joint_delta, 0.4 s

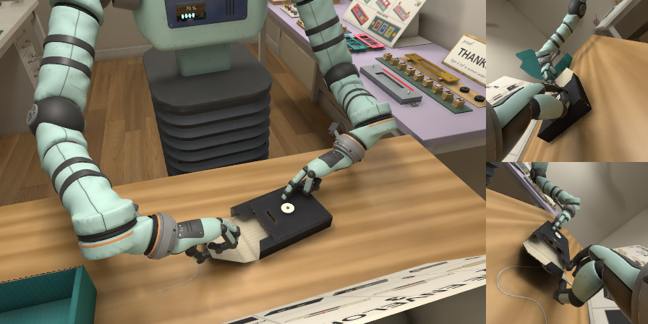R joints 47 29 -25 63 120 -86 -52, 546 -113 811, 1 33 -94, 4 94 33, 11, tips 14 22 91, 14 56 92, 5 37 62. L joints 22 22 -15 96 94 -78 -33, 463 89 794, 10 -34 -93, -27 90 -36, 0, tips 28 -65 79, 25 -92 102, 5 -34 54. Torso joints 238. Base. Camera 889 -181 1290, -74 24 -63, 32 95 -2

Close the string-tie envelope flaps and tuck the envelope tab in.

R513488487579482533579499t500501500i500500500m500500500 L501500498499495499502500t500500500i500504501m500500500 B500500500
